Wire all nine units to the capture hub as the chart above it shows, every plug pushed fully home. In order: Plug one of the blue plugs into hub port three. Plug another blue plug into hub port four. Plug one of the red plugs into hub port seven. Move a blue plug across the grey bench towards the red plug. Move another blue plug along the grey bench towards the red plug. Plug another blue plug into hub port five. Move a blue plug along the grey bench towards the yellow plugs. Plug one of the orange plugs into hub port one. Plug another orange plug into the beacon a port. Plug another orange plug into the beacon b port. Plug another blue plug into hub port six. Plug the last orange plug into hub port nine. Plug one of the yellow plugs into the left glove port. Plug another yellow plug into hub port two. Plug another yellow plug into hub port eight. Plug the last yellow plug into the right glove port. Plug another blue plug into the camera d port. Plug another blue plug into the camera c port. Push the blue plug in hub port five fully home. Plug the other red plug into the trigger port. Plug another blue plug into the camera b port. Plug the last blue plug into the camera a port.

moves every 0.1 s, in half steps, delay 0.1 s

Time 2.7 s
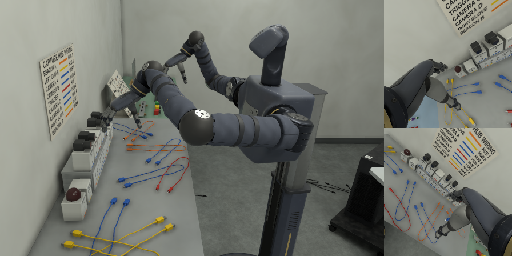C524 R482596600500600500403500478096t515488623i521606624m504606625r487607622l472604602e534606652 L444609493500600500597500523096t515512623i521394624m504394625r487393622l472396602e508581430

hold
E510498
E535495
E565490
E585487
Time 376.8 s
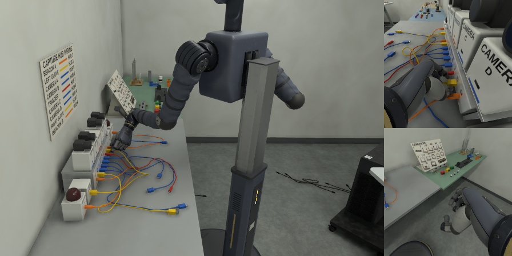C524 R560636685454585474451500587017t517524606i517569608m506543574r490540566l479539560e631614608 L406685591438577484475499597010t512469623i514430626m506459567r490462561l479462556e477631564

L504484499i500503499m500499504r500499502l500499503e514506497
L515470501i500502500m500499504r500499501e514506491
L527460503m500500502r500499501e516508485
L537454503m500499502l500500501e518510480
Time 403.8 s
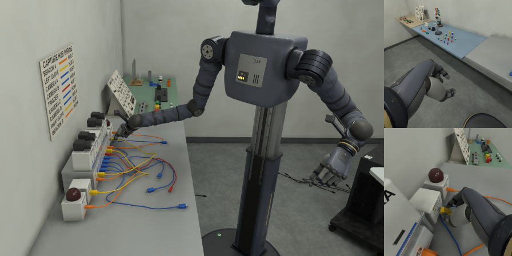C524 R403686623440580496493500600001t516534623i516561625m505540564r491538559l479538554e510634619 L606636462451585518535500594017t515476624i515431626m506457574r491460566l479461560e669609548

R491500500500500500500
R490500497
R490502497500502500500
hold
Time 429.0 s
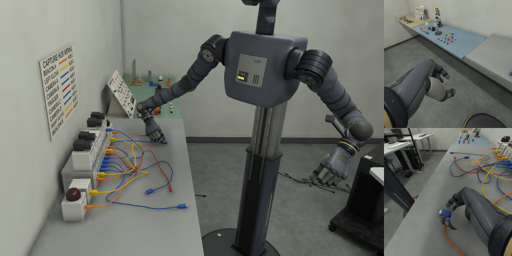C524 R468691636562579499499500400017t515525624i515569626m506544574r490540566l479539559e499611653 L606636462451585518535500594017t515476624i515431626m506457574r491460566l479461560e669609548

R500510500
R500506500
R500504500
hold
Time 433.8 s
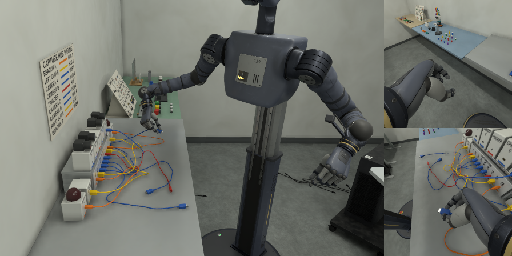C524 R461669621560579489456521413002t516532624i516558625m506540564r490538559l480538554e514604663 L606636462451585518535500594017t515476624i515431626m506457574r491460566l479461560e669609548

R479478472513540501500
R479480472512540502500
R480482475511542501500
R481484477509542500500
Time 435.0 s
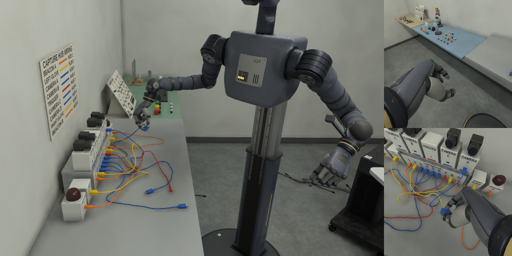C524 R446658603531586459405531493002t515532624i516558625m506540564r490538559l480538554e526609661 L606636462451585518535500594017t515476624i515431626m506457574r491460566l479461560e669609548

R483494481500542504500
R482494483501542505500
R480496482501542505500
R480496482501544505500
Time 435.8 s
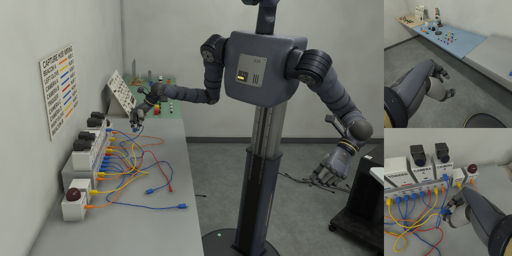C524 R436656596493587451419523554002t515532624i516558625m506540564r490538559l480538554e531626641 L606636462451586518535500594017t515476624i515431626m506457574r491460566l479461560e669609548

R482502483503542511500e496528447
R480500482503540511500e486520460
R479502484505540512500e480516463
R478504485505542512500e473514466
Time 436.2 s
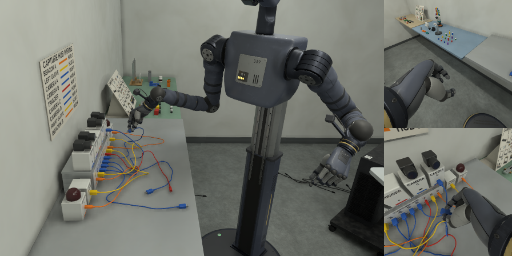C524 R431656592471586458439517577002t515532624i516558625m506540564r490538559l480538554e529632630 L606636462451585518535500594017t515476624i515431626m506457574r491460566l479461560e669609548

R479504484505542512500e470512464
R478504483506540513500e463510465
R476504482508540514500e464512454
R473506482510538515500e460510449
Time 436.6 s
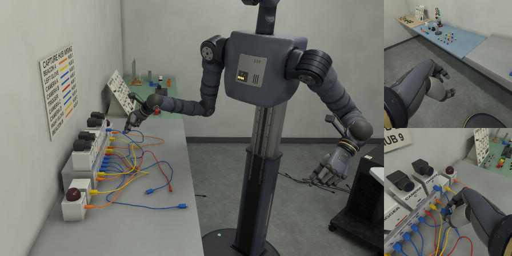C524 R426657589452584474465509593002t515532624i516558625m506540564r490538559l480538554e523635622 L606636462451585518535500594017t515476624i515431626m506457574r491460566l479461560e669609548

R465510477509532512500e455508446
R453512478506526510500e451504444
R448518482503516506500e454498455
R450520487502504501500
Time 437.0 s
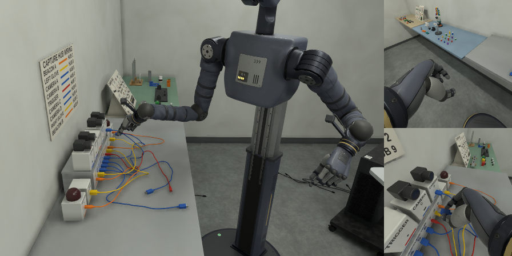C524 R417659585439579493489501599002t515532624i516558625m506540564r490538559l480538554e513637610 L606636462451585518535500594017t515476624i515431626m506457574r491460566l479461560e669609548

R469512494
hold
hold
hold
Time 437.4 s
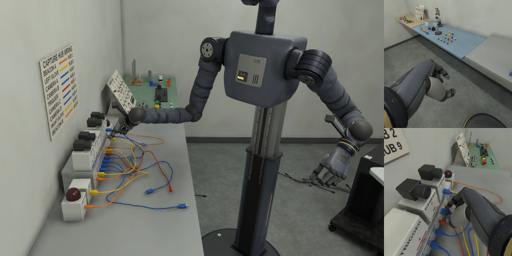C524 R410662583439579494491500600002t515532624i516558625m506540564r490538559l480538554e507636606 L606636462451586518535500594017t515476624i515431626m506457574r491460566l479461560e669609548

R500500500
hold
R497500501
R495502501500502500500
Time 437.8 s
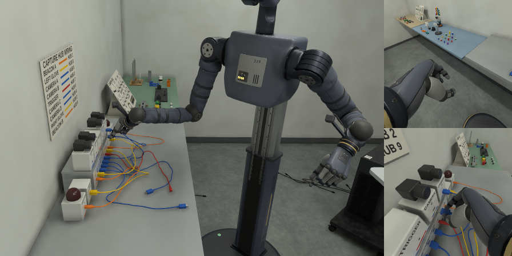C524 R410661583439579494491500600002t515532624i516558625m506540564r490538559l480538554e507636606 L606636462451585518535500594017t515476624i515431626m506457574r491460566l479461560e669609548

R490502501500504500500
R488502500499504502500
R488502500
R489502499500502500500
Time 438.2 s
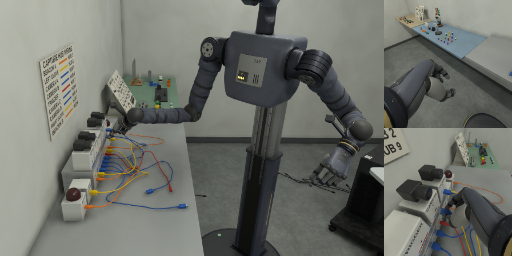C524 R408662583438579495493500600002t515532624i516558625m506540564r490538559l480538554e506636604 L606636462451585518535500594017t515476624i515431626m506457574r491460566l479461560e669609548

R491500500
R493500500
R494500499
R490500497
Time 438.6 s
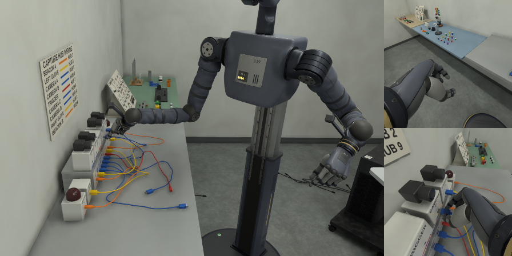C524 R406662583438579496494500600002t514532624i516558625m506540564r490538559l480538554e504635603 L606636462451585518535500594017t515476624i515431626m506457574r491460566l479461560e669609548

R488500498500502500500
hold
hold
hold
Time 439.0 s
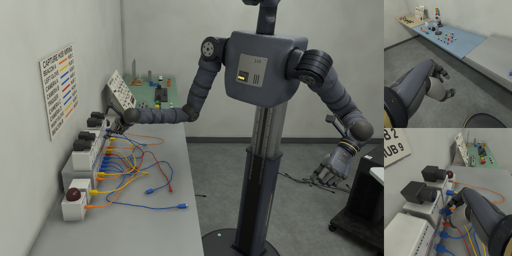C524 R405662583438579497495500600002t512533623i516558625m506540564r490538559l480538554e503635602 L606636462451585518535500594017t515476624i515431626m506457574r491460566l479461560e669609548

hold
R493504496500502500500
R491504495500504500500
R489504491500506500500
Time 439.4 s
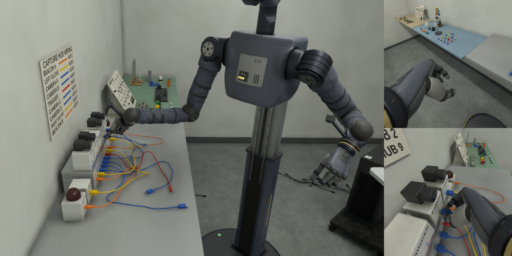C524 R405662583438579497496500600002t512533623i516558625m506540564r490538559l480538554e503635602 L606636462451585518535500594017t515476624i515431626m506457574r491460566l479461560e669609548

R485502489500510500500
R484502488500510500500
R481504489500508500500
R478504490
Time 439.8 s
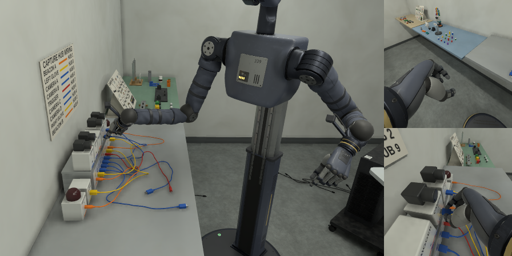C524 R404662583438579502503500600000t510535622i515561625m505540564r490538559l480538554e500634598 L607636462451585518535500594017t515476624i515431626m506457574r491460566l479461560e669609548

R477504492
R482504492
hold
R484506496
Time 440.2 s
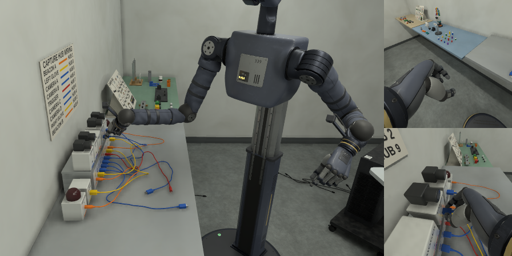C524 R403661582439579503505500600000t509538622i515563626m505540564r490538559l480538554e499634596 L607636462451585518535500594017t515476624i515431626m506457574r491460566l479461560e669609548

hold
hold
hold
hold
R495504497t508526488i506467484l500500501
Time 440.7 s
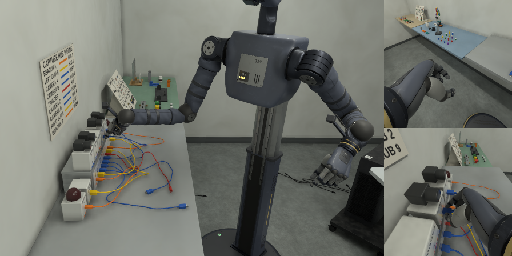C524 R403661582439579503505500600000t509538622i515563626m505540564r490538559l480538554e499634596 L607636462451585518535500594017t515476624i515431626m506457574r491460566l479461560e669609548

R503504499499494502500t503509497i502488497l500500501
Rt499500500i499501500l501500500
R500504500500494500500t499499500i499502500l501500500
R500504500500494500500t499498500i499503500
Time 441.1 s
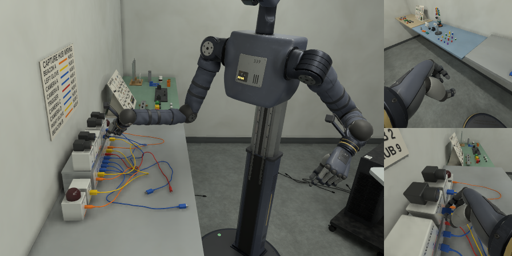C524 R403662582438578501502500600002t510536622i515565626m505540564r490538559l479538554e500634597 L606636462451585518535500594017t515476624i515431626m506457574r491460566l479461560e669609548

R500502504500492500500t499497499i500503499
R499500506500492500500t499497499
R500498504500492500500i500501500
R502492504t500499500
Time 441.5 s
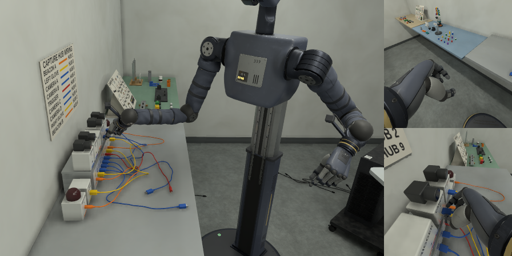C524 R403662582438579498497500600007t509532622i515568625m505540564r490538559l479538554e501635600 L606636462451585518535500594017t515476624i515431626m506457574r491460566l479461560e669609548

R506484501
R513470501i500499500e503502511
R524460502t501500501m500500501r500500501e508502514
R537454503t503498502m501501505r500501503l500500502e517504514
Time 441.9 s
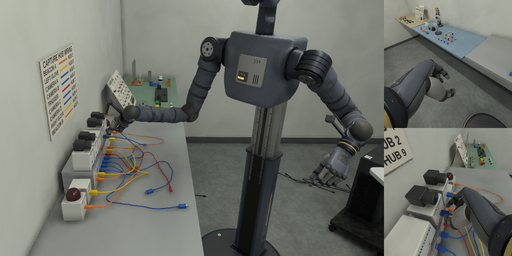C524 R406657583438578497495500600007t509532622i515567626m505540564r490538559l479538554e502635602 L606636462451585518535500594017t515476624i515431626m506457574r491460566l479461560e669609548

R546456503t504497502i500499500m501502507
R530474503t504497502r500502505l500501504
R511492501t503498501m500501503
Rm500500502r500501503l500501503
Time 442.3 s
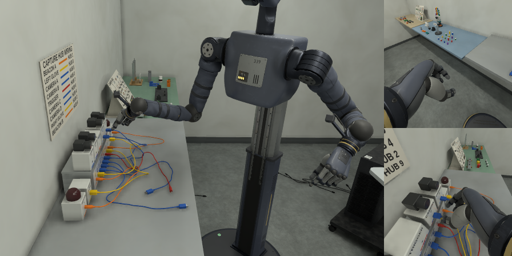C524 R413650584438579497495500600011t513528624i515567626m506542570r490539563l479539557e506636605 L606636462451585518535500594017t515476624i515431626m506457574r491460566l479461560e669609548

Rt501499500m500500502
Rr500501501
hold
R495506501500498500500t500501500i500499500m500501501
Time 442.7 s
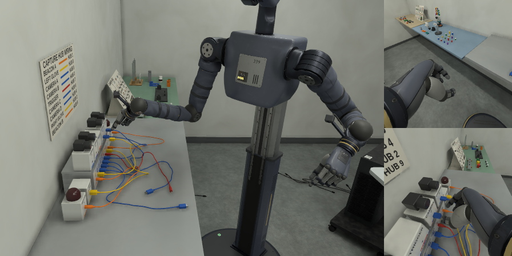C524 R413650584438579497495500600012t514527624i515567626m506542572r490540565l479539559e506636605 L606636462451585518535500594017t515476624i515431626m506457574r491460566l479461560e669609548

R484518500500492500500
R477526500500490500500m500501501
R475530499500490500500m500501501
R478532499500492500500
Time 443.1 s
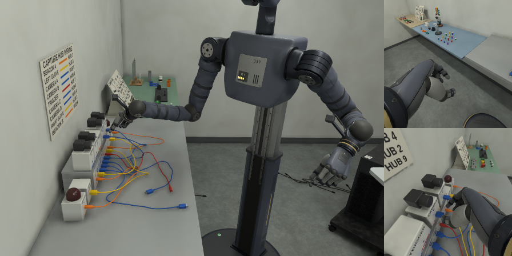C524 R409654584438579494490500600011t515528624i515566626m507542573r490541566l479539559e506636606 L606636462451585518535500594017t515476624i515431626m506457574r491460566l479461560e669609548

R478534499m500501501
R482530499
R489522499
R497514498
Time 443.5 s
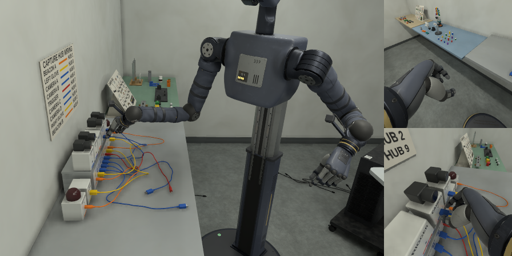C524 R405661583439579492488500599012t515528624i515566626m507543574r490541566l479539559e504635605 L606636462451585518535500594017t515476624i515431626m506457574r491460566l479461560e669609548

hold
hold
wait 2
Rt500504500i500494500
Ri501493500
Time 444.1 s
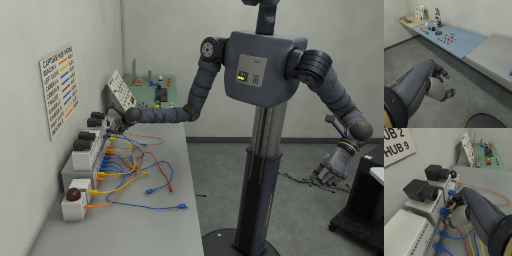C524 R405662583439579492487500599011t515528624i515566626m507543574r490541566l479539559e504635605 L606636462451585518535500594017t515476624i515431626m506457574r491460566l479461560e669609548

Rt501505500i501493500
Rt501500500
Rt502515495i503483494m500500499r500500499l500500499
Rt504530487i506469485m500500497r500500497l500500497
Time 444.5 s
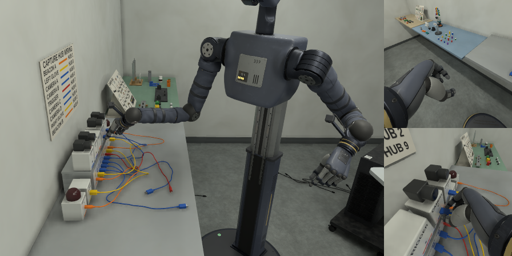C524 R405662583439579492488500599007t515531625i516561626m507543574r490541566l479539559e504635605 L606636462451585518535500594017t515476624i515431626m506457574r491460566l479461560e669609548

Rt505541478i508460475
Rt505540479m500500497r500500497
Rt505540479m500500497r500500497l501501498
Ri508460476m500500497l501501498
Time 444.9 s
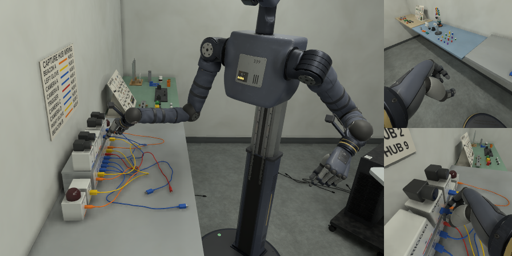C524 R405662583439579492488500599003t515533624i516559626m507544571r490540562l479539557e504635605 L606636462451585518535500594017t515476624i515431626m506457574r491460566l479461560e669609548

Ri508460475m500500497r500500497l501501498
Rm500500497l500500498
Rm500500497r499500497l500500498
hold
R500500500m500500497r500501498l500501498
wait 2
Rm500501499r499501499l500501499
